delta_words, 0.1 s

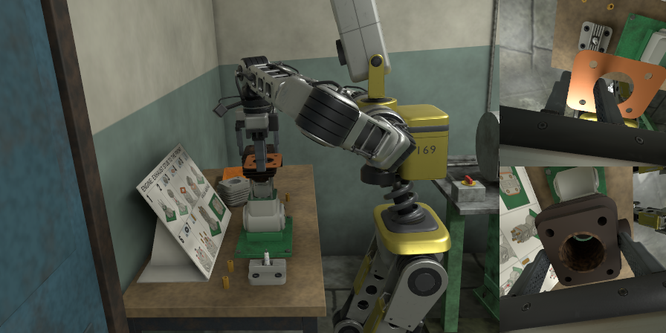R -1 341 1245, 0 100 0, 100 0 -10, 90. L 3 304 993, 0 100 0, 11 0 99, 31. Base. Camera 616, -2 30 95, 100 8 0

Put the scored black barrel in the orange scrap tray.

R up 39 tipaway 0 close 12 L right 0 tipaway 0 close 6 B500500500
